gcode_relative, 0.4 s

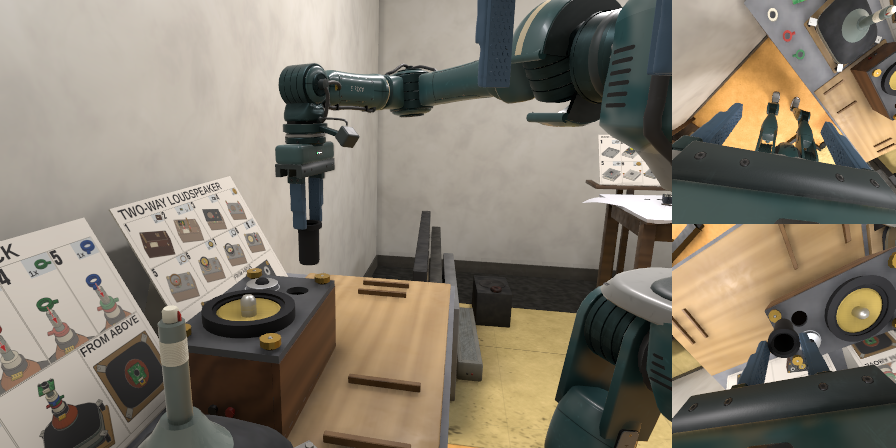R 388 -394 249, -1 0 -100, 74 67 0, 42. L 401 113 444, 0 0 -100, 0 -100 0, 110. Base. Camera 630 328 417, -36 -90 -23, -93 38 -1

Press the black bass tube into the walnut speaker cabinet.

T1 G91 G1 X22.5 Y15.8 Z-24.6 A-0.3 B0.2 C10.1 S32.5
